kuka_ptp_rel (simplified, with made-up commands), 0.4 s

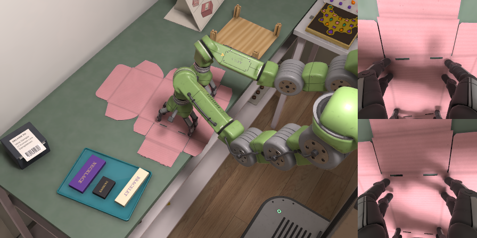R joints -12 25 27 47 142 114 -34, 625 -82 23, 9 2 -100, -99 -14 -10, 114, tips 18 -65 147, 18 65 147, -18 62 147, -18 -65 147. L joints -13 33 -5 77 134 126 -24, 601 85 22, 9 1 -100, 99 14 9, 113, tips 18 65 146, 18 -64 147, -18 -63 147, -18 64 147. Torso joints 706. Base. Camera 58 916 1365, 33 -51 -80, -82 -57 3

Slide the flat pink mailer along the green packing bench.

R: PTP_REL {A1 -1.54, A2 -13.37, A3 8.45, A4 8.51, A5 -7.04, A6 12.24, A7 0.79}
R: GRIP(114.1)
R: SET_middle({middle_x 0.0, middle_y 2.4, middle_z -0.8})
L: PTP_REL {A1 -0.55, A2 -7.22, A3 2.98, A4 6.87, A5 -6.03, A6 11.14, A7 -12.86}
L: GRIP(114.2)
